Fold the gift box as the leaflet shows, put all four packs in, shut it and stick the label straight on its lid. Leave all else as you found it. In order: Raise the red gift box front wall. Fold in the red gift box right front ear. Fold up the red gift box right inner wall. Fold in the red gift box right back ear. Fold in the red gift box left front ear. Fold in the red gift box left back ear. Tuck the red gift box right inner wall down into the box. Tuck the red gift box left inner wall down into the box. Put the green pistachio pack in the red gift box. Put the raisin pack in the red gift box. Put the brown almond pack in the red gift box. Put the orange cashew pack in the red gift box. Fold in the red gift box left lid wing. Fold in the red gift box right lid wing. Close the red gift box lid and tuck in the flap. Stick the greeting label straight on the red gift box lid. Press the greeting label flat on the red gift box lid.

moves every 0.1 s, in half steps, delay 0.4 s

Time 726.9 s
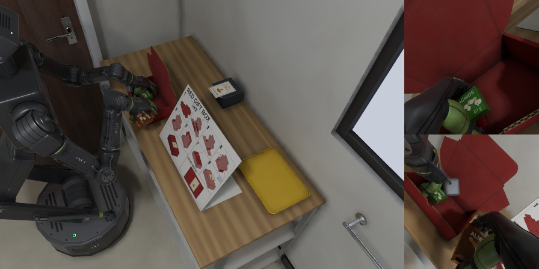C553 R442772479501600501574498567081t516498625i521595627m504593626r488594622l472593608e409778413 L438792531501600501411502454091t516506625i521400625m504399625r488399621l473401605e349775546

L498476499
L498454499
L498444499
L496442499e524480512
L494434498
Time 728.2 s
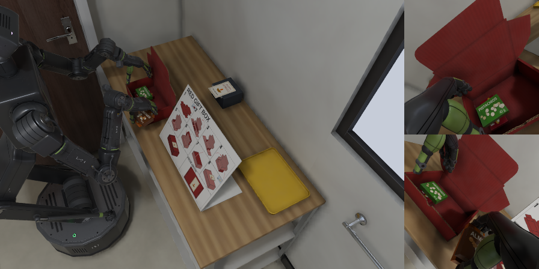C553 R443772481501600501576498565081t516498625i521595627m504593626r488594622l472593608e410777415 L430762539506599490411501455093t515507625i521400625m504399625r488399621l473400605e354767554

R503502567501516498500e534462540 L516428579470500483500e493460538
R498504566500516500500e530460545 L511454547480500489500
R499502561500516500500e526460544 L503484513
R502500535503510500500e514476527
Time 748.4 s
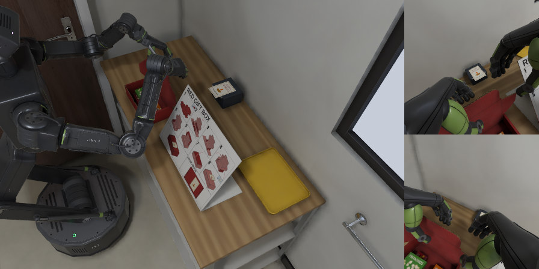C553 R475730501475590536581500558048t515515625i521578625m504578625r487579621l472581609e444732414 L463734523513594469407501463048t516485624i521421625m504422625r488421621l473419609e380738555

R496498502 L495498503
hold
hold
hold
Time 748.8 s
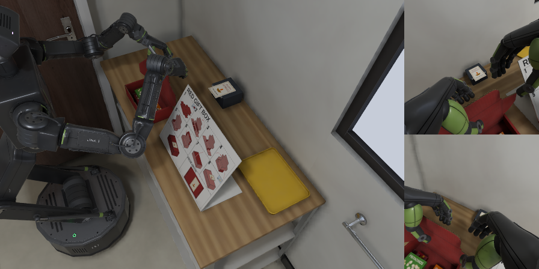C553 R475729501475590536581500558048t515515625i521578625m504578625r487579621l472581609e444732414 L462734523513594469407501463048t516485624i521421625m504422625r488421621l473419609e379738555

L497500500t499495500i500505500m500505500r500505500l500505500
L496502499
Lm500505500l500505500
Lt500496500i500504500m500505500r500504500l500505500
Li500504500m500505500r500504500l500505500
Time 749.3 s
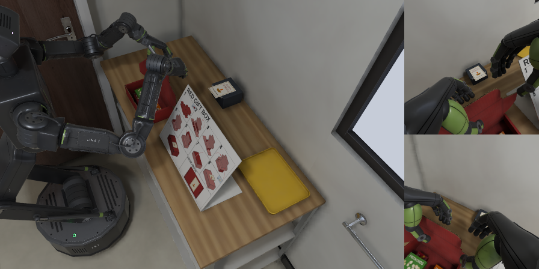C553 R474730501475590536581500558048t515515625i521578625m504578625r487579621l472581609e444732414 L462734524513594469407501463046t515484624i521423625m504423625r488422621l473420609e379738555

Lt500496500i500504500m500505500r500504500l500505500
Lt500496500i500504500m500505500r500504500l500505500
Lt500496500i500504500m500505500r500504500l500505500
Lt500496500i500504500m500505500r500504500l500505500
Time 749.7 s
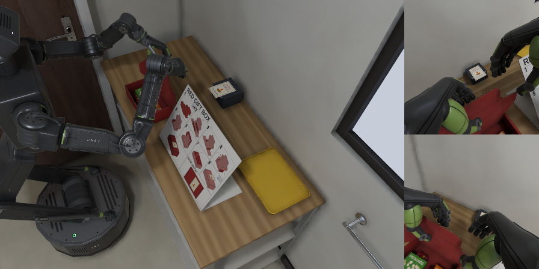C553 R474729501475590536581500558048t515515625i521578625m504578625r487579621l472581609e444732414 L462734524513594469407501463034t515478624i521429625m504430625r488428621l473427609e379739555

Lt500496500i500504500m500505500r500504500l500505500
Lt500496500i500504500m500505500r500504500l500505500
Lt500496500i500504500m500505500r500504500l500505500
Lt500496500i500504500m500505500r500504500l500505500
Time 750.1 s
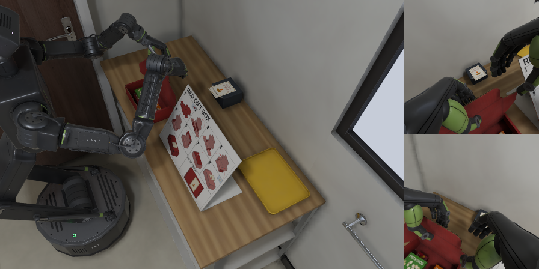C553 R474730501475590536581500558048t515515625i521578625m504578625r487579621l472581609e444732414 L462734524513594469407501463024t515474624i521433625m504436625r488433621l473433609e379739555

Lt500496500i500504500m500505500r500504500l500505500
L496498502t500496500i500504500m500505500r500504500l500505500
L494498508t500496500i500504500m500505500r500504500l500505500
L487498516t500495500i500504500m500505500r500504500l500505500
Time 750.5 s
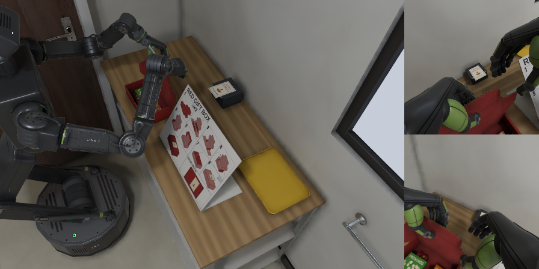C553 R474730501475590536581500558048t515515625i521578625m504578625r487579621l472581609e444732414 L462734524513594469407501463014t515469624i521438625m504442625r488438621l473439609e379739555

L483498525t500495500i500504500r500504500l500503500
L479498532t500495500i500504500r500504500
L478498536t499500500i500505500m500501499r500504500
R498500506502500501500 L478498536t500497499i500501500m500503499r500507500l500504500
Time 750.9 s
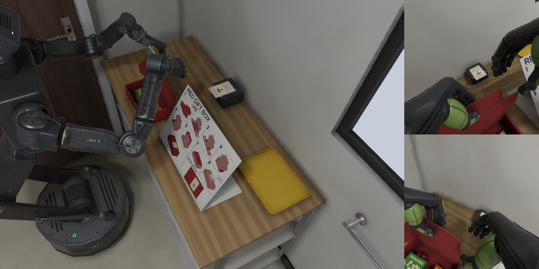C553 R474730501475590536581500558048t515515625i521578625m504578625r487579621l472581609e444732414 L461734525513594469407501463004t515464624i521443625m504448626r488443621l473446609e378739556

R499508520505502504500 L478498536t501485494i500506497m500506497
R499516533508504506500 L477498538t502474489i499511494m501507496
R500520538509506505500 L478498536t503471486i499515493m501508496
R500518538509506505500 L478496536i499516493
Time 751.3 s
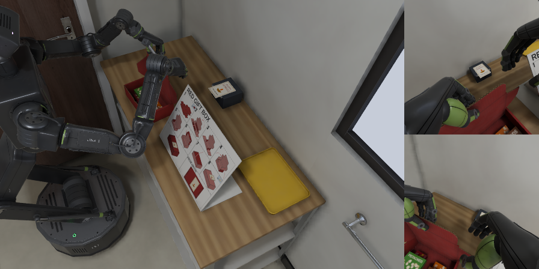C553 R474730502475590536581500558048t515515625i521578625m504578625r487579621l472581609e444733415 L457734533513594469407501463001t515463625i521446626m504449626r488449622l473448609e374740561

R500516538509506505500 L477496535t502474488m500508496
R500518538509506505500 L478496534t501474488
R501518537509506505500 L478496536
R501518537511504506500 L480496535
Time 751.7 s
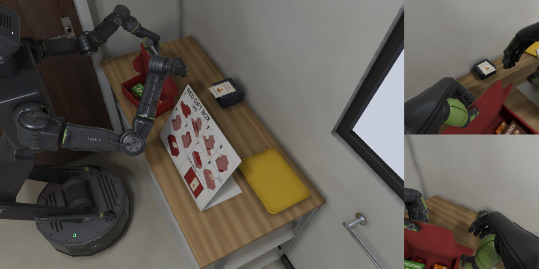C553 R475734510472586543584500555048t515515625i521578625m504578625r487579621l472581609e442736419 L453735541513594469407501463000t517459624i521445625m504450625r488452621l473451609e369741565

R501518537511504506500 L478498534
R498518537509506505500 L481496531
R500518536509506505500 L485496521
R500516531508504506500 L492496514
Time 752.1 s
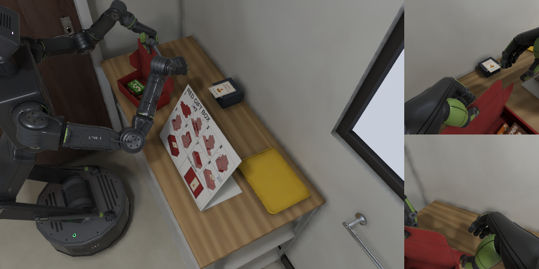C553 R476738519471582550586500552048t515515625i521578625m504578625r487579621l472581609e440739424 L449735549513594469407501463000t517459624i522445625m503450625r488452621l473451609e364741569

R500508516 L495496506t500474488i498517492
hold
hold
Lr500503498
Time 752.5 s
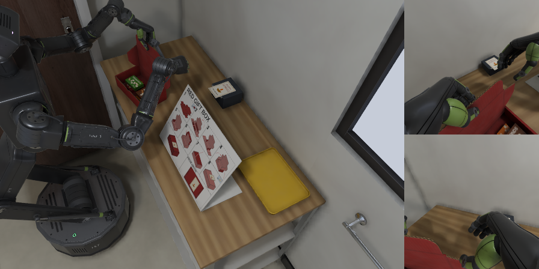C553 R476743527469577556587500548048t515515625i521578625m504578625r487579621l472581609e438742429 L446735555513594469407501463000t517459624i522445625m503450625r488452621l473451609e361741571

hold
hold
R500498497 L499496494
Lt499473487i494517492
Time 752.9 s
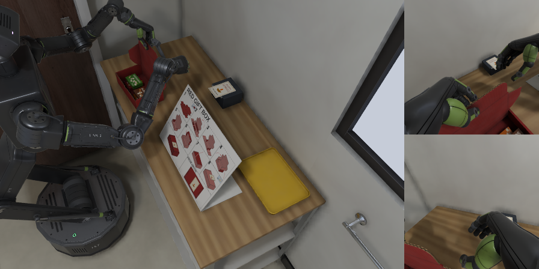C553 R476743528469577556588500548048t515515625i521578625m504578625r487579621l472581609e438742430 L446734555513594469407501463000t518460624i526447625m503450625r488452621l473451609e361741571

hold
hold
Li503513494m502509495r501503499
Le510506490
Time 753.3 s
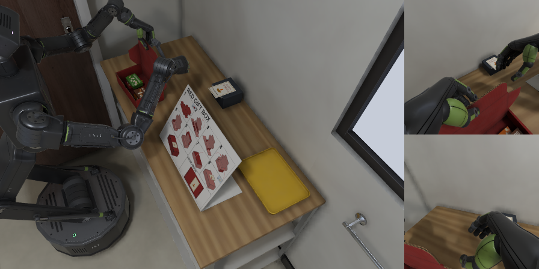C553 R476743528469577556588501548048t515515625i521578625m504578625r487579621l472581609e438742430 L446734555513594469407501463000t517460624i523446625m503450625r487453621l473451609e361741571

Le519516477
Le526522467
L500496497t498474487i501514494m499508496e524518470
Le514510483
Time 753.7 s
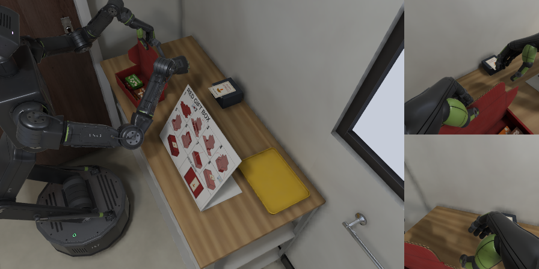C553 R476743528469577556588500548048t515515625i521578625m504578625r487579621l472581609e438742430 L446734555513594469407501463000t517460624i518447624m505450626r488453621l473451609e362742570

hold
hold
R505526491513512506500
R510554488527524511500
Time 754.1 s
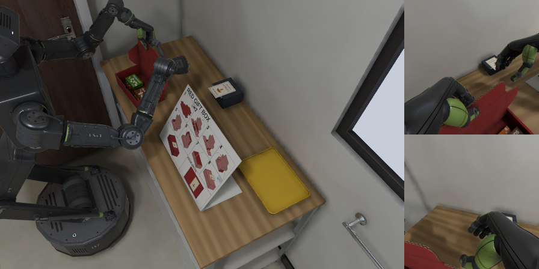C553 R476743528469577556588501548048t515515625i521578625m504578625r487579621l472581609e438742430 L446734554513594468407501463000t517460624i520447625m504450626r488453621l473451609e366746565

R508564486530522514500
R502554488528514513500
R498532493518506507500
R497510497506502502500
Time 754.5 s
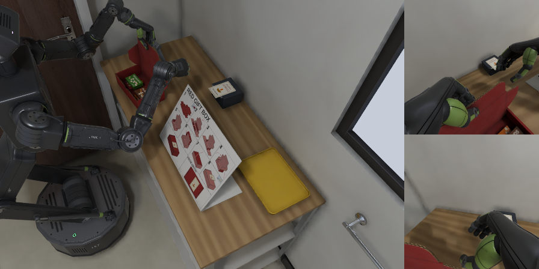C553 R478749527471570566592500540048t515515625i521578625m504578625r487579621l472581609e435749426 L446734555513594469407501463000t517460624i520447625m504450626r488453621l473451609e366746565

hold
Lt497474487m501509495r501503498
R498498499
hold
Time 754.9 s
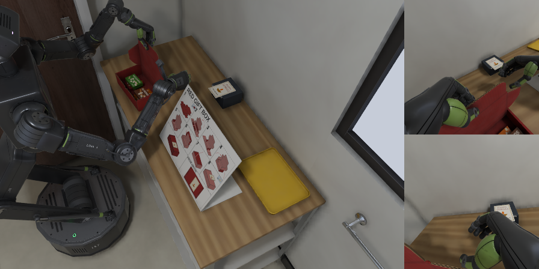C553 R478756526473559576594500534047t515516625i521578625m504578625r487579621l472581609e430758423 L446734554513594469407501463000t517460624i520447625m504450626r488453621l473451609e366746565

R492498494500498500500 L498498499
R481498485503496500500 L498500499
R475498480504496501500 L497502497
R471498482506494502500 L497502497
R467498486506492502500 L498504499
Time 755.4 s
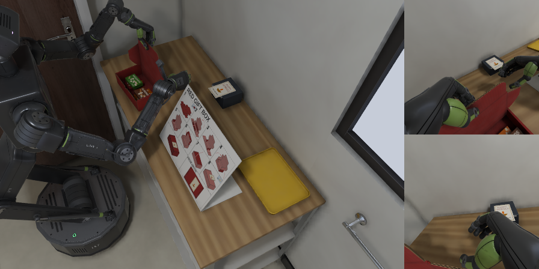C553 R478756526472559576594500534047t515516625i521578625m504578625r487579621l472581609e430758422 L446734555513594469407501463000t517460624i520447625m505450626r488453621l473451609e366746565

R466500491505490504500t500498500
R468500498505488504500t500497500 Lt496474488m500508496
R468500502504486501500
R467500506503486500500t500496500
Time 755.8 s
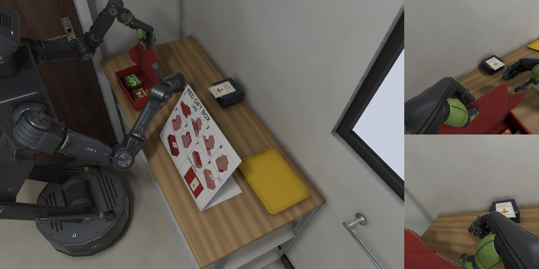C553 R472756522468556577592500538046t515517624i521578625m504578625r487579621l472581609e427762418 L446735554513594469407501464000t517460624i521447625m505450626r488452621l473451609e365746565

R467500512500488500500t500495500
R468498518500488500500
R468498520500488500500t501494500
R471500523500492500500t501494500
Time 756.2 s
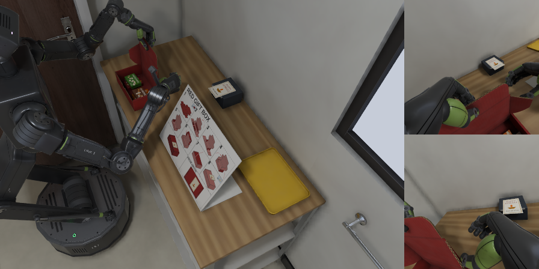C553 R465756522460553575588499547045t515518624i521578625m504578625r487579621l472581609e426763416 L446735554513594469407501464000t516460624i521448625m505450626r488452621l473451609e365746565

R473500524500496500500
R478498521
Rt502497501
R496498505t503499501
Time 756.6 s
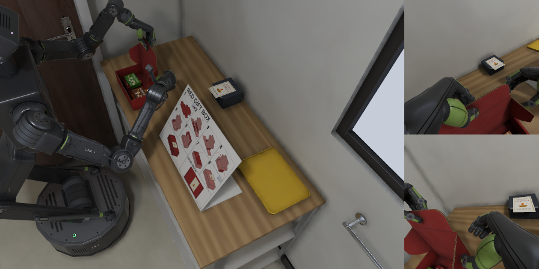C553 R459756526454553572584500554048t514515624i521578625m504578625r487579621l472581609e426763419 L446735554513594469407501464000t516461624i521448624m505450626r488452621l473451609e365746565

hold
Rt503501500
R496498502t502505500i500495500m500495500r500495500l500494500
R491498505t501505500
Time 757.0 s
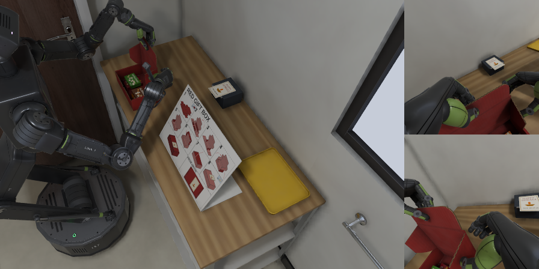C553 R457756529454553571584500554052t514511624i521578625m504578625r487579621l472581609e426763421 L446735555513594469407501464000t516460624i521448625m505450626r488452621l473451609e365746565

R487498510t501506500i500495500m500495500r500495500l500494500
R487498513t501505500i500495500m500495500r500495500l500494500 Lt495474487i499513494m500509495
R489498514t501505500i500495500m500495500r500495500l500494500
R492498514t501499500i500495500m500495500r500495500l500495500
